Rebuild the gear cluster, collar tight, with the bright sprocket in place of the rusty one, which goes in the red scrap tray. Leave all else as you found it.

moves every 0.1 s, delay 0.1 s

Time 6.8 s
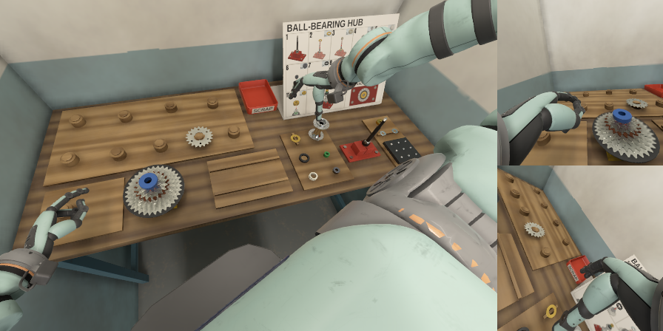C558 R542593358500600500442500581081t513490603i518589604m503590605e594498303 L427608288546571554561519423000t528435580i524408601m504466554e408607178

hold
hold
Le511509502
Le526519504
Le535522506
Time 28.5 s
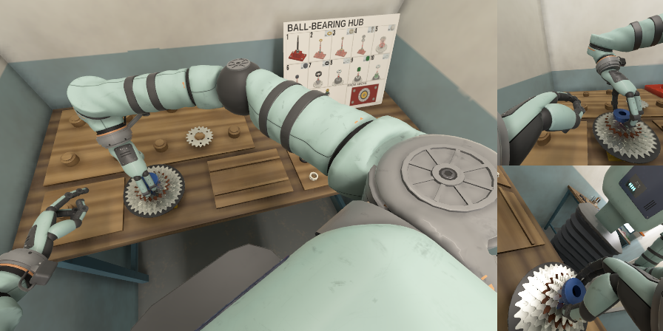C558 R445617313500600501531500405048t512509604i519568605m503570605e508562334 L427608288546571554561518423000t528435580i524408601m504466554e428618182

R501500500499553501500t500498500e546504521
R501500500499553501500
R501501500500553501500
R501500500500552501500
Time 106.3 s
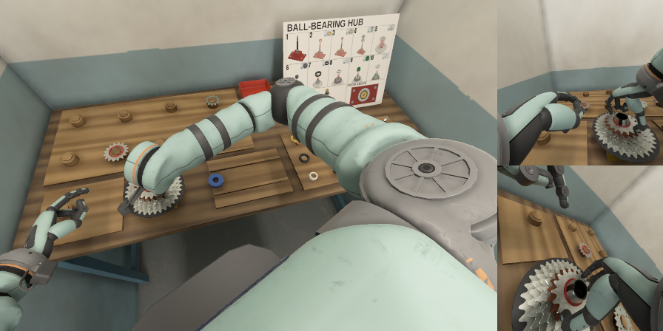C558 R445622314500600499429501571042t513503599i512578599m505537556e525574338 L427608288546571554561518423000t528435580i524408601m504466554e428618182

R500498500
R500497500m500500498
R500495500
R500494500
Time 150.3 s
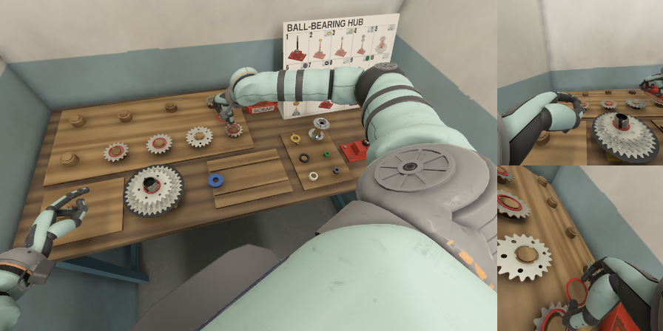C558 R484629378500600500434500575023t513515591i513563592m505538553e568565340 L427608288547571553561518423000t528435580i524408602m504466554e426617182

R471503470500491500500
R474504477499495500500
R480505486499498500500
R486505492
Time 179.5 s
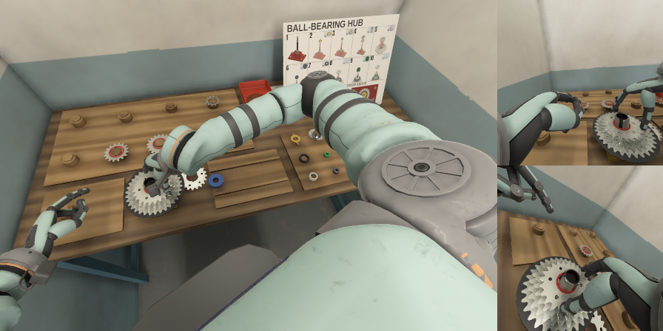C557 R451621315487598483425502566065t515514607i518593603m503592606e540572342 L427609288546571553561518423000t527434580i524408602m504466554e426617182

Rt501508499i500498501m500495501
Rt501508499i500496502m500495501
Rt501508499m500496501
Rt501507499i500499500m500497500
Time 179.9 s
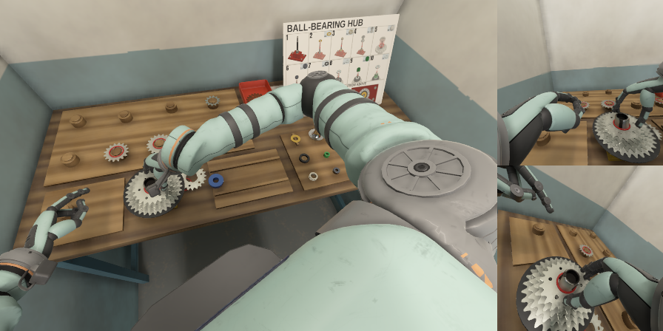C557 R451621315487598483425502566052t517524607i518590604m503586607e540572342 L427609288546571553561518423000t527434580i524408602m504466554e426617182

Rt501507499i500502499
Rt501506499i500502499
Ri500502499m500498499
hold
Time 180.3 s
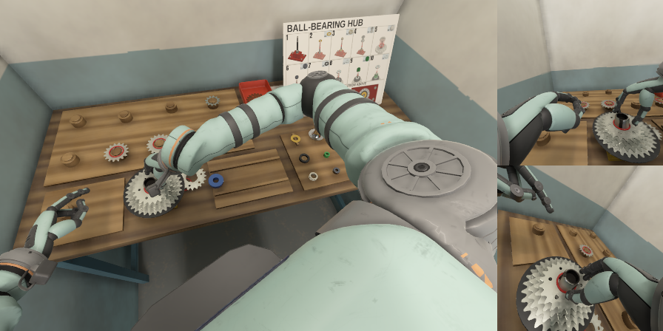C557 R451621315487598483425502566042t518531606i518588605m503584607e540572342 L427609288546571553561518423000t527434580i524408602m504466554e426617182

hold
Ri500502500m500498500
Rm500498500
hold
Ri500502500
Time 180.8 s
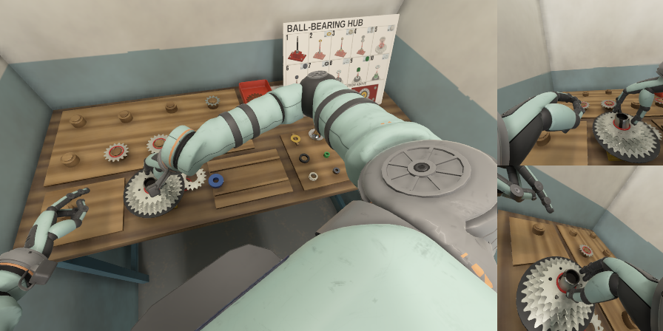C557 R451621315487598483425502566039t518533605i518588605m503580606e540572342 L427609288546571553561518423000t527434580i524408602m504466554e426617182

Ri500501500m500499500
hold
Ri500502499
Ri500502499m500499499
hold
R501499499t501508496i500501499
R503490500
R506481502501499500500e503483506
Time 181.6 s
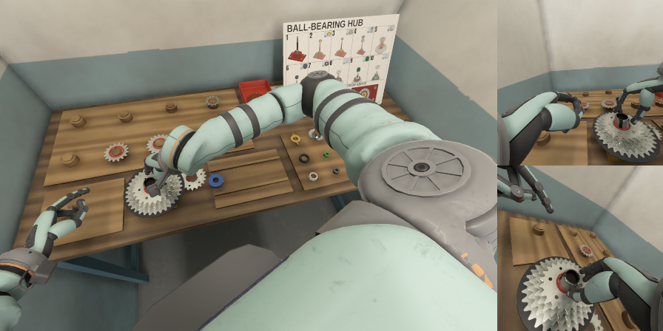C558 R451620315487598483425502566034t519536604i518587605m503578605e540572342 L427609288546571553561518423000t527434580i524408602m504466554e426617182

R519487510505496497500t500502499
R533499518509493494500
R536505520510493493500
R532506518509494494500
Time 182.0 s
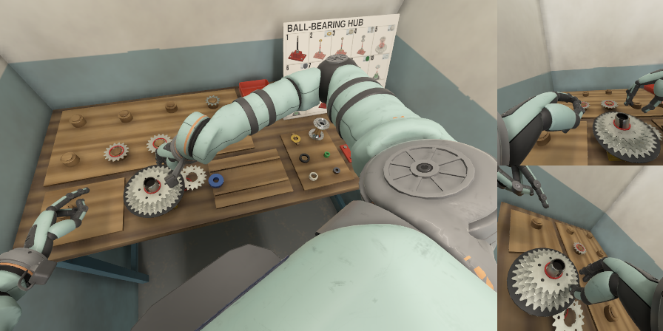C558 R462616320493599491421500561029t519540602i518586605m503579605e547564344 L427609288546571553561518423000t527434580i524408602m504466554e426617182

R524505513506495496500
R516504508504497497500
R509502504
R503501501501500499500
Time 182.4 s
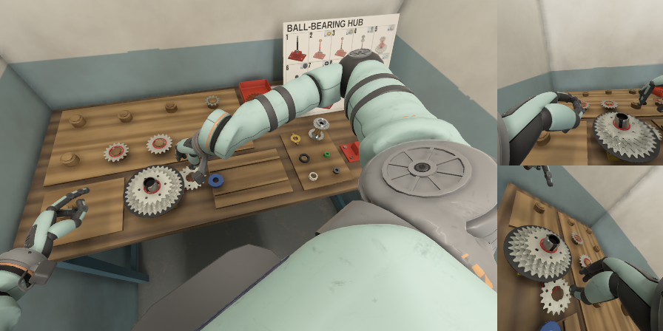C558 R471618326499600500417500556030t519540602i518586605m503579605e557561344 L427609288546571553561518423000t527434580i524408602m504466554e426617182

hold
hold
hold
Rt499496502i499504499m500496500
Rt498482505i498503499m500482494
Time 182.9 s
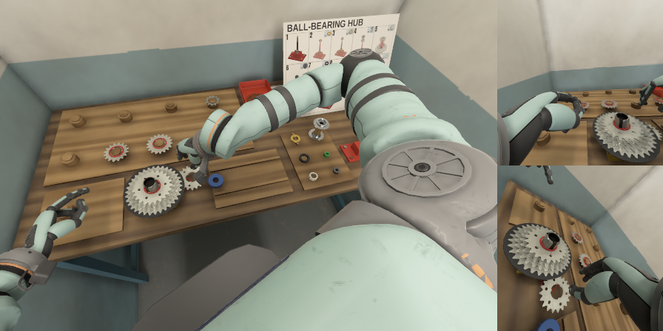C558 R471618326500600500417500556030t519540602i518586605m503578605e558561344 L427609288546571553561518423000t527434580i524408602m504466554e426617182

Rt495464505i496502499m501463477
Rt495456500i496500499m502463463
Rt496464497i497500500m502477468
Rm501492481
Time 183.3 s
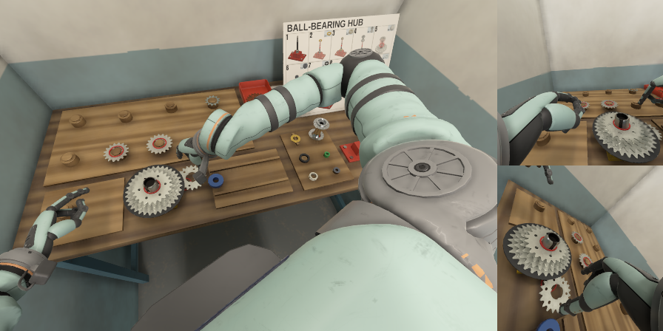C558 R471618326500600500417500556052t514499606i514588604m505538572e558561344 L427609288546571553561518423000t527434580i524408602m504466554e426617182

Rm500498493
Rm500499495
Rt500505501i500498501m500500496
R500506499t500509499i500492502
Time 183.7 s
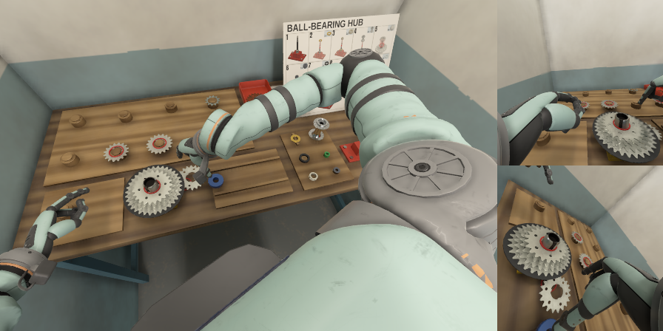C558 R471618326500600500417500556060t513490603i513589604m505536564e558561344 L427609288546571553561518423000t527434580i524408602m504466554e426617182

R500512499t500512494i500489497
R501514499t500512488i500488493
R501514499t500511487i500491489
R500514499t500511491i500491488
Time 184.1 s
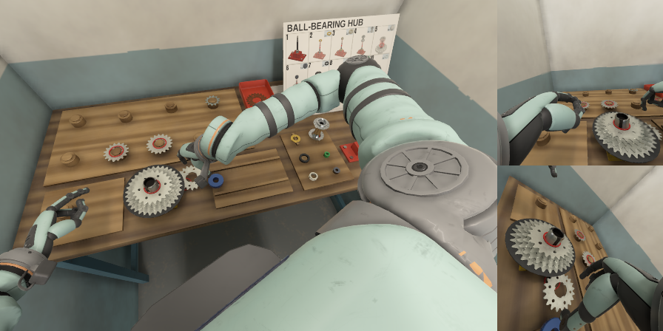C558 R471623326500600500417500556038t513505597i513575601m505537563e558564343 L427609288546571553561518423000t527434580i524408602m504466554e426617182

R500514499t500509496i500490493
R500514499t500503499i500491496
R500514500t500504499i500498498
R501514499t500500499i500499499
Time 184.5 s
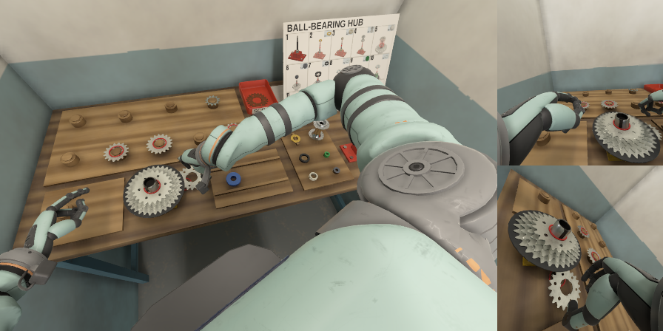C558 R471629326500600500417500556024t513514591i513564592m505537563e557568342 L427609288546571553561518423000t527434580i524408602m504466554e426617182

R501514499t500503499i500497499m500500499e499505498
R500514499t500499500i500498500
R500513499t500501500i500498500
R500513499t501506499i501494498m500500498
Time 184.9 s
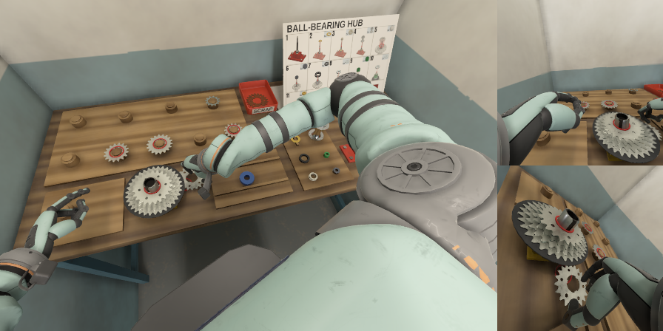C557 R471636326500600500417500556022t513515590i514562591m505537562e557571341 L427609289546571553561518423000t527434580i524408602m504466554e426617182

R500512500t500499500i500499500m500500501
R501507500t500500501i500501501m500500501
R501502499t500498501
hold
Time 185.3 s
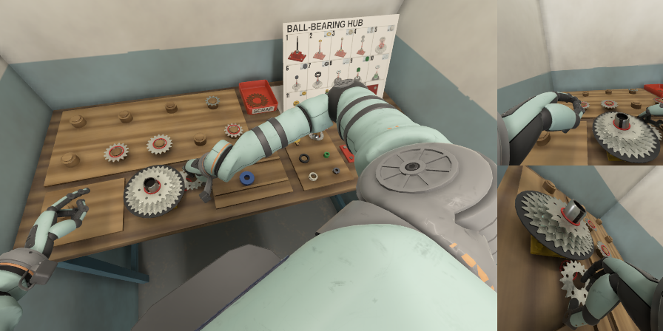C557 R471640326500600500417500556020t513516591i514562592m505537562e557574340 L427609288546571553561518423000t527434580i524408602m504466554e426617182

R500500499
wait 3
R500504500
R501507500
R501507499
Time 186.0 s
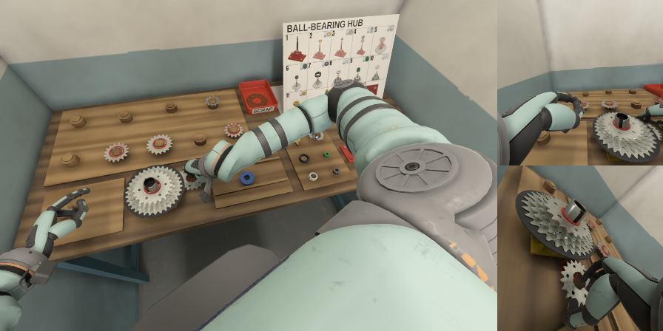C557 R471640326500600500417500556021t514516591i514562592m505537562e557575340 L427609289546571553561518423000t527434580i524408602m504466554e426617182

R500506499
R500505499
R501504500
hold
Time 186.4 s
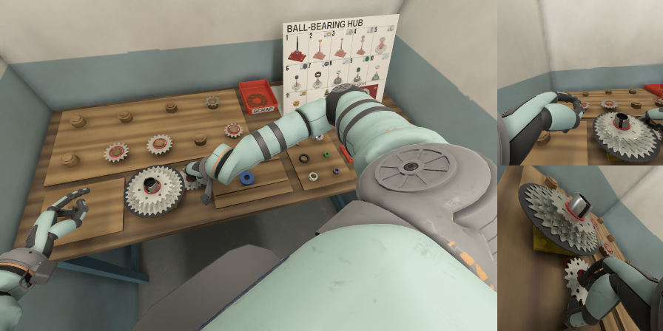C557 R471643326500600500417500556021t514516591i514562592m505537562e557577339 L427609289546571553561518423000t527434580i524408602m504466554e426617182

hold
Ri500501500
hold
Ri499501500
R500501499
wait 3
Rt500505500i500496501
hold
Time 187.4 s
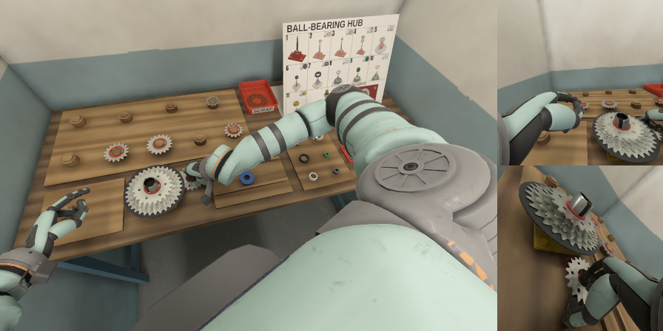C557 R471643326500600500417500556021t514516591i514563591m505537562e557577339 L427609289546571553561518423000t527434580i524408602m504466554e426617182

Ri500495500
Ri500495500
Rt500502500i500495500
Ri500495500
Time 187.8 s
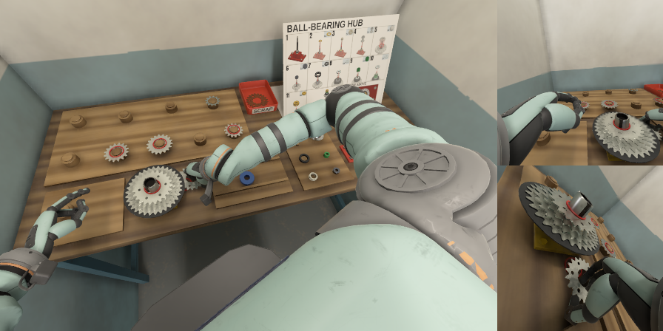C557 R471643326500600500417500556014t514521591i514558591m505537562e557577339 L427609289546571553561518423000t527434580i524408602m504466554e426617182

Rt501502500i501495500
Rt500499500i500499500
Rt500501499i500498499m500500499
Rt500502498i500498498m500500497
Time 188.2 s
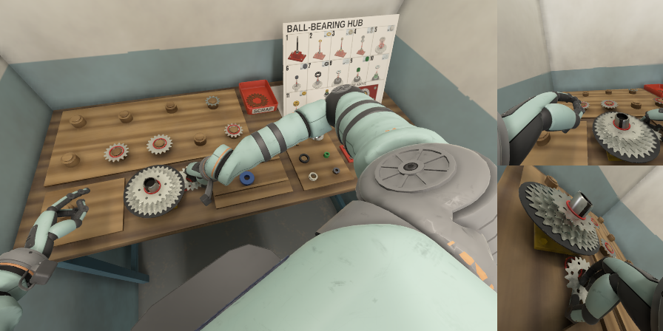C557 R471643326500600500417500556011t514522591i515554592m505537562e557577339 L427609289546571553561518423000t527434580i524408602m504466554e426617182

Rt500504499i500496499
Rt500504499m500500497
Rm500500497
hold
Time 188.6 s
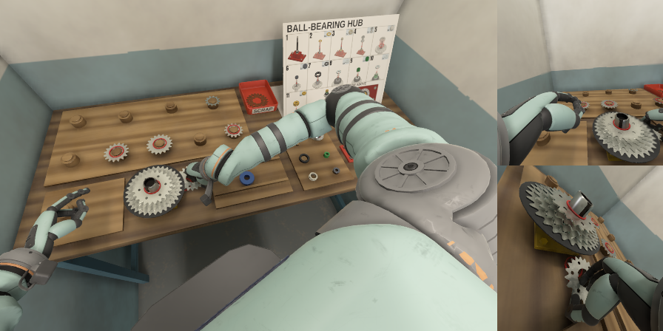C557 R471643326500600500417500556010t514522591i515554591m505537559e557577339 L427609289546571553561518423000t527434580i524408602m504466554e426617182

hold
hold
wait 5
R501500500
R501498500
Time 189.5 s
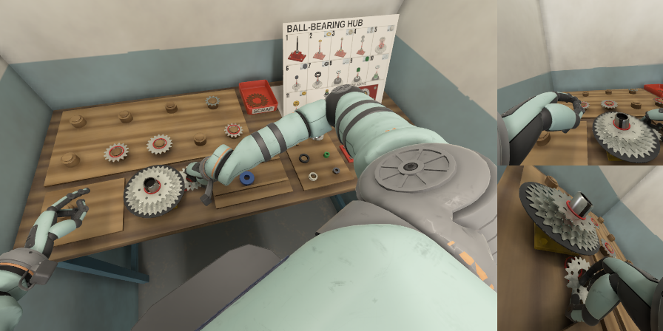C557 R471643326500600500417500556010t514523591i515554591m505537557e557577339 L427609289546571553561518423000t527434580i524408602m504466554e426617182

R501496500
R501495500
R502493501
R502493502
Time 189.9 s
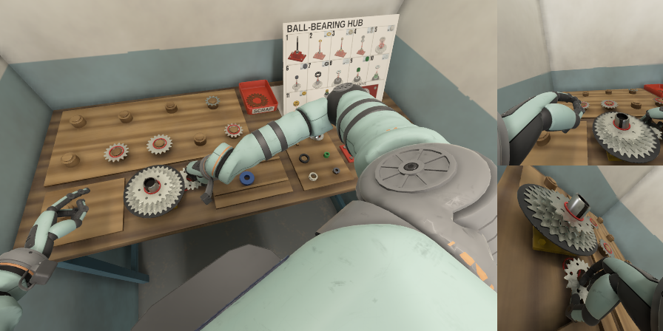C557 R471642326500600500417500556010t514523591i514554592m505537557e557576339 L427609288546571553561518423000t527434580i524408602m504466554e426617182

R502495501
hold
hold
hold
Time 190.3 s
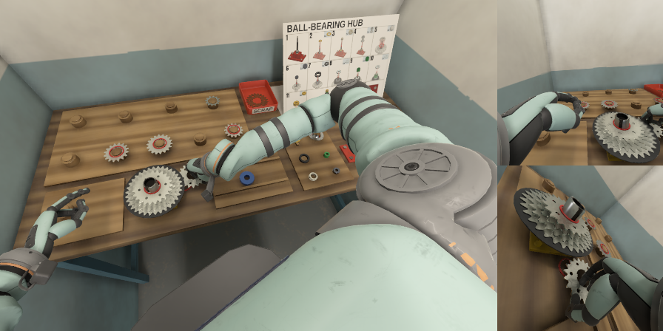C557 R472640327500600500417500556010t514523591i514554592m505537557e558574340 L427609288546571553561518423000t527434580i524408602m504466554e426617182

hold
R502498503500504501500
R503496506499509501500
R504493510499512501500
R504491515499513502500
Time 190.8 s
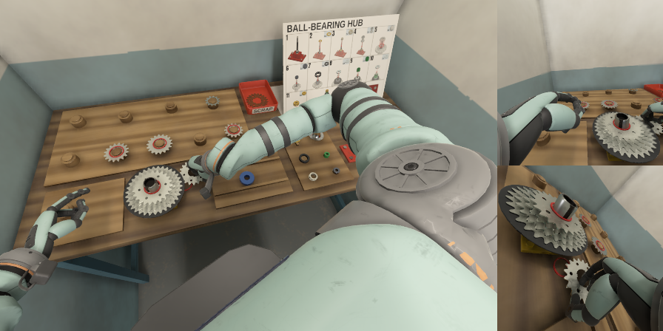C557 R473639329499600499422500563010t514523591i514554592m505537557e559574340 L427609289546571553561518423000t527434580i524408602m504466554e426617182

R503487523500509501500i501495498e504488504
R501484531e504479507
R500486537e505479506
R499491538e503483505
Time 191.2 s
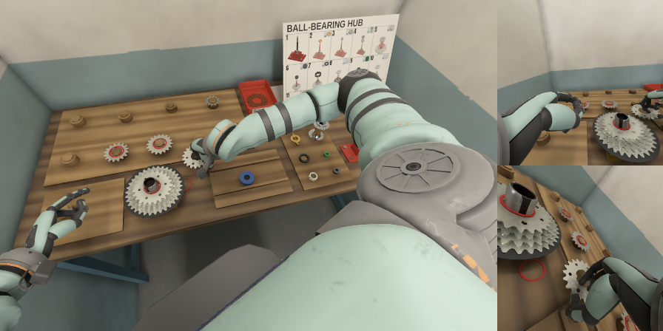C557 R473633341498600499429499571010t514523591i515554592m505537557e561569341 L427609288546571553561518423000t527434580i524408602m504466554e426617182

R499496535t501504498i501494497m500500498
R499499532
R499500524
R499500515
